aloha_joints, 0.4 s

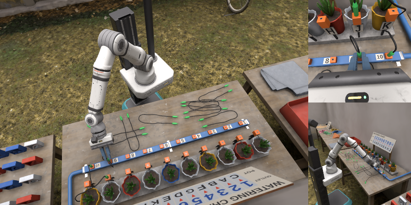R joints 60 29 108 81 29 -111, 470 -487 87, 69 -22 -69, -31 -95 0, 11. Torso joints 407. Base. Camera 802 -364 969, -45 26 -85, 56 83 -5
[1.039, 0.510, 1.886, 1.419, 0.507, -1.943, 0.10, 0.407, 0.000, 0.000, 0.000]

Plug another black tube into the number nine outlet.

[1.039, 0.510, 1.885, 1.418, 0.507, -1.942, 0.00, 0.407, 0.000, 0.000, 0.000]
